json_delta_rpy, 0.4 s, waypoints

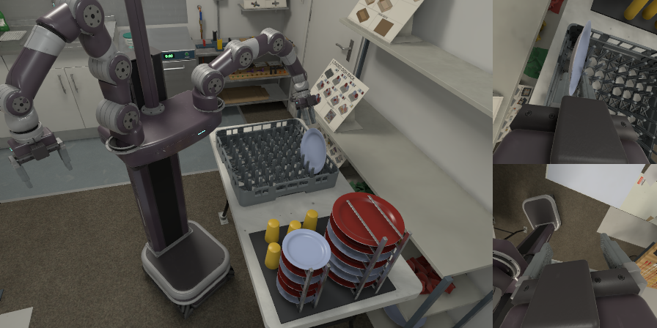R 126 -444 489, 0 -1 -100, 0 -100 1, 94. L 287 631 255, 56 -17 -81, -35 -94 -5, 23. Base. Camera 955 -538 1083, -52 56 -65, 72 70 3

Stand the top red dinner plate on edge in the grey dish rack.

{"right": {"position": {"x": 0.5, "y": 0.3, "z": 0.2}, "rotation": {"roll": 0.4, "pitch": 0.0, "yaw": 0.0}}, "left": {"position": {"x": -2.0, "y": 0.6, "z": 22.0}, "rotation": {"roll": -0.1, "pitch": 0.0, "yaw": -0.1}}, "base": {"forward": 0.0, "left": -0.1, "turn_left": 0.0}}
